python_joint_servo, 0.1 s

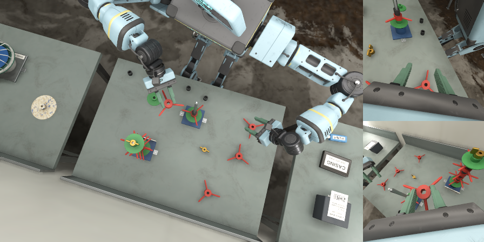R joints 152 30 -102 114 94 -44 35, 496 22 1096, 40 58 -71, 83 -56 1, 35. L joints 71 96 -50 113 137 -80 -93, 342 373 928, -16 -69 -70, -97 23 0, 58. Torso joints 372. Camera 686 201 1960, -18 -11 -98, -53 85 0
right.servo_j([2.653, 0.530, -1.773, 1.986, 1.633, -0.776, 0.604])
right.gripper.move(0.035)
left.servo_j([1.247, 1.668, -0.877, 1.965, 2.388, -1.393, -1.623])
left.gripper.move(0.058)
torso.move(0.372)

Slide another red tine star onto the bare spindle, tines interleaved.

right.servo_j([2.655, 0.422, -1.678, 2.007, 1.522, -0.885, 0.869])
right.gripper.move(0.000)
left.servo_j([1.207, 1.695, -0.942, 1.887, 2.393, -1.395, -1.769])
